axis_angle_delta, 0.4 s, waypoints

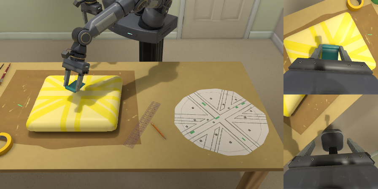R 415 2 988, 0 0 -100, 0 -100 0, 110. L 783 199 907, 53 5 -85, 9 -100 0, 57. Camera 1275 929 1626, -60 -42 -68, -58 82 0

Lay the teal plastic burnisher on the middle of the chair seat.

right position: 0.0 0.1 0.0; rotation: 0.43 -0.90 0.09 0.1
left position: 0.0 0.1 -4.1; gripper: 5.1
